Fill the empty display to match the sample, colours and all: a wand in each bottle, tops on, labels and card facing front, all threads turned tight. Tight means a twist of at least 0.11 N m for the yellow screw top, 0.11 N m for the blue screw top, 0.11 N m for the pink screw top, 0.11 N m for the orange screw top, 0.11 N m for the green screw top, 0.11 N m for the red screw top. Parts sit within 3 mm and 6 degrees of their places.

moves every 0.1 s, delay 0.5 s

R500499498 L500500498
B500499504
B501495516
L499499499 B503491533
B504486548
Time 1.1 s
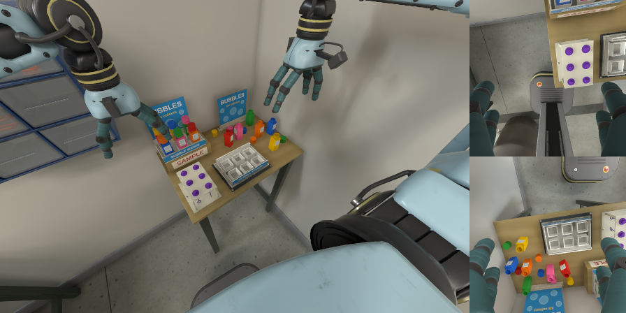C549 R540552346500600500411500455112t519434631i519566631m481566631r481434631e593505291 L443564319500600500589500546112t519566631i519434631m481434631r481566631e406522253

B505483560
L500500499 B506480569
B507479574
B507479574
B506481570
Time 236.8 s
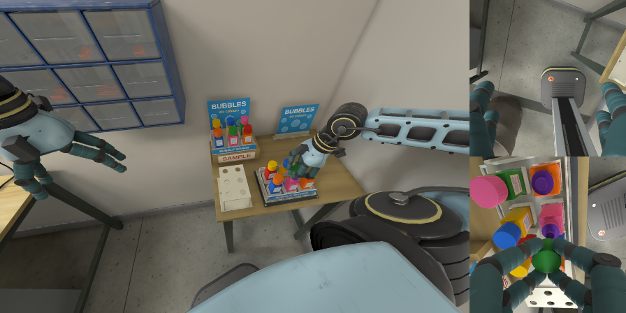C550 R552608322480598509503510400008t520488630i519512630m481507629r481491629e616531266 L424566290500600500589500546112t519566631i519434631m481434631r481566631e387527225

R501506499
R500506499
R500506499
R500506499
R500506499
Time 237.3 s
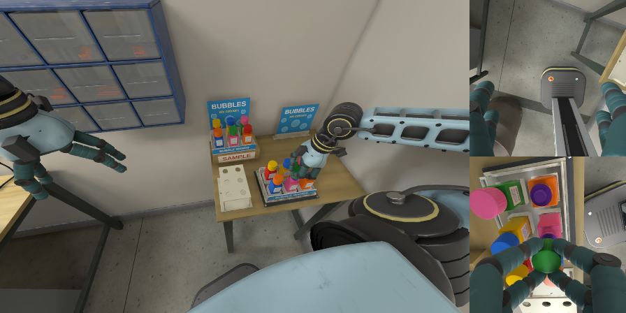C550 R554610322486599507503507400008t520488630i519512630m481507629r481491629e615532269 L424566290500600500589500546112t519566631i519434631m481434631r481566631e387527225

R500506498
R500506498
R500506499
R500504499
hold
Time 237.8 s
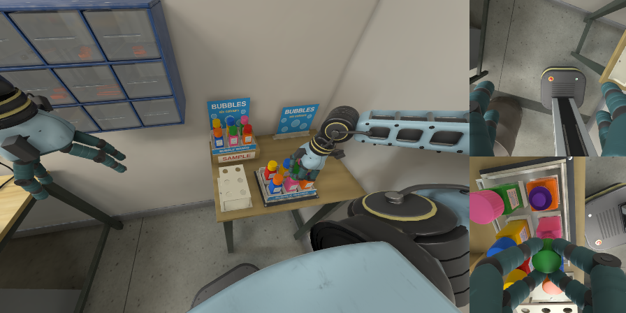C550 R554613322486599507503507400008t520488630i519512630m481507629r481491629e615532270 L424566290500600500589500546112t519566631i519434631m481434631r481566631e387527225

R500499499t498507497i501487494m501493497r501508496
Rt498508497m501492497r501509496
Ri501487494m501492497r501509496
Ri501487494r501509496
Ri501487494r501509496
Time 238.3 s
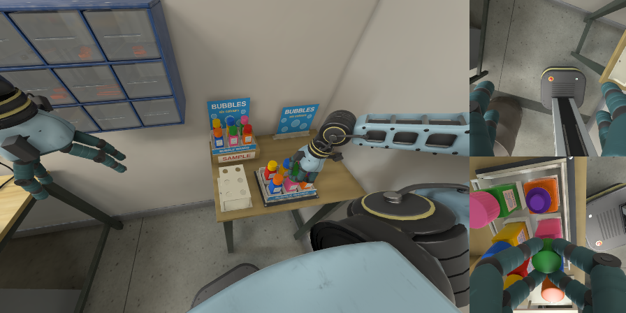C550 R554615322487599507503507400008t520488630i519512630m481507629r481491629e615532271 L424566290500600500589500546112t519566631i519434631m481434631r481566631e387527225

hold
Rt499507498i501489495m501494497r501507497
Rt500503499i500495498m500497499r500503499
Rt500499500i500501500m500501500r500499500
Rt500497500i500503500m500503500r500497500
Rt499495500i500504500m500505500r500496500
Rt499492500i500507500m500511501r500491500
Rt499492501i500508501m500514502r500488502
Rt499493501i500505501m500510502r500488502
Rm500504501
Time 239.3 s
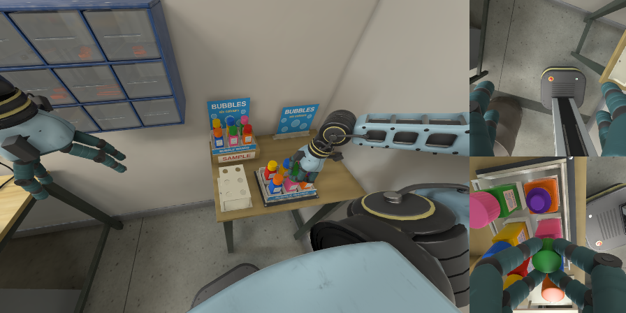C550 R554615322487599507503507400011t520486630i519514630m481508629r481489630e615532271 L424566290500600500589500546112t519566631i519434631m481434631r481566631e387527225

R500499499498500496500t500501500r500499500
R500499499496500492500r500502500
R499499500495498489500
R500499500495494489500
R500499500497482492500
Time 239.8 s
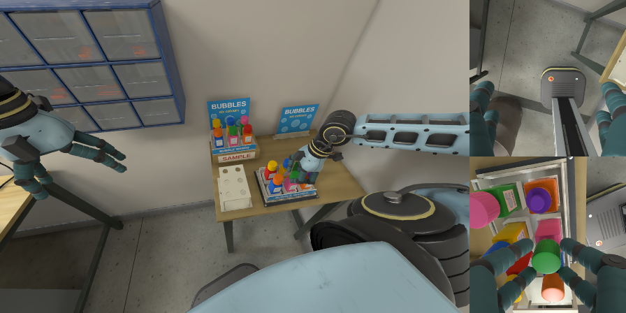C550 R554615322486599507503507400029t518476631i519521631m481521631r481476631e615532271 L424566290500600500589500546112t519566631i519434631m481434631r481566631e387527225

R500499499499469495500
R500499499500454498500
R500499499500443500500
R500500499500436500500
R500500499500433500500
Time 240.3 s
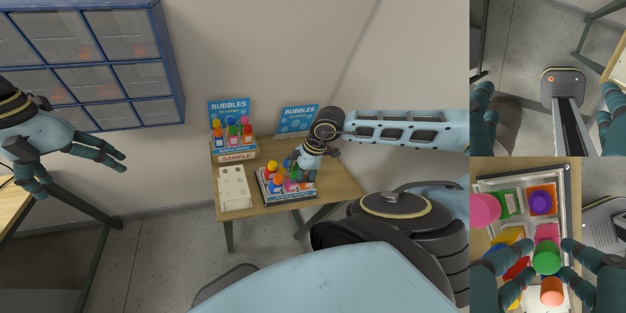C550 R555615322498600500511501401028t519478631i519522631m481521631r481478631e614537278 L424566290500600500589500546112t519566631i519434631m481434631r481566631e387527225

R500500499501432500500
R500499499500432500500
R500499499500433500500
R500499498500433500500e501504500
R500499498500433501500
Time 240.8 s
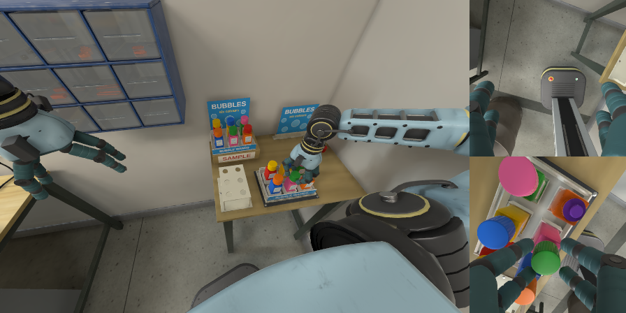C550 R555615322500600500577500436027t519478631i519522631m481521631r481478631e614537279 L424566290500600500589500546112t519566631i519434631m481434631r481566631e387527225

R500499499500432501500
R500499499500432500500
R500500499500433500500
R500500499500433500500
R500500499500433500500
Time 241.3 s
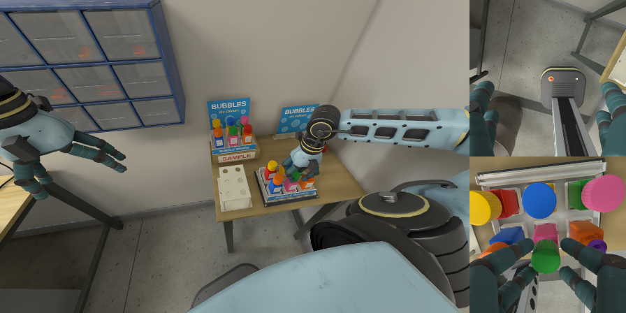C550 R555615322500600500596500527027t519478631i519522631m481521631r481478631e614538279 L424566290500600500589500546112t519566631i519434631m481434631r481566631e387527225

R500499499500434500500
R500499499500437500500
R500499499500448500500
R500499499500461500500t500503500i500496500m500497500r500504500
R500499499500476500500t500504500i500495500m500495500r500505500
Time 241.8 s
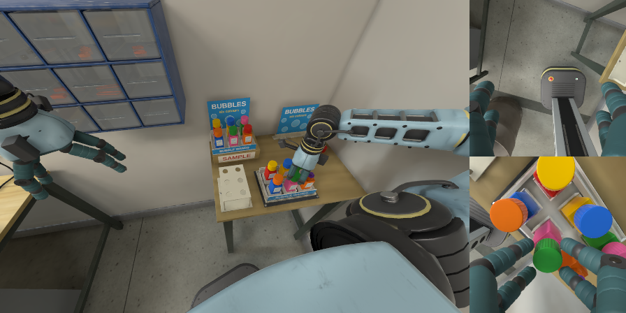C550 R555615322500600500534500594027t519478631i519522631m481521631r481478631e614538279 L424566290500600500589500546112t519566631i519434631m481434631r481566631e387527225

Rt500504500i500495500r500505500
Rt500504500i500495500m500495500r500505500
R499500499500499500500t500504500i500495500m500495500r500505500
Rt500504500i500495500m500495500r500505500
Rt500504500i500495500m500495500r500505500
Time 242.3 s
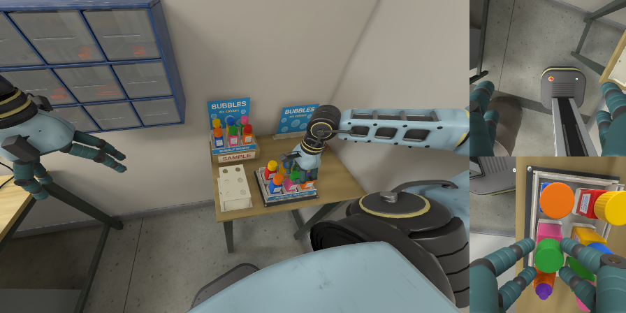C550 R555614322500600500465500594023t519480631i519519631m481519631r481481631e614537279 L424566290500600500589500546112t519566631i519434631m481434631r481566631e387527225

Rt500501500i500498499m500499499r500502499
Rt500504498i500491496m500492496r500508496
Rt500509496i500485492m500486493r500514493
Rt500511496i500482492m500484493r500516493
Rt500509496i500484493r500515493
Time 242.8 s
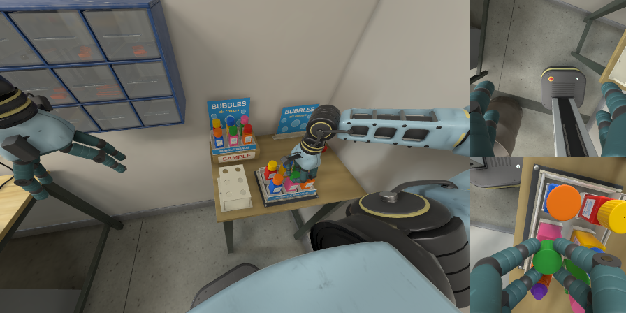C550 R555615322500600500461500592012t519485631i519513632m481513631r481487631e614538279 L424566290500600500589500546112t519566631i519434631m481434631r481566631e387527225

hold
hold
R500499498500508500500
R500499498500529500500
R500500499500551500500
R500501499501566500500
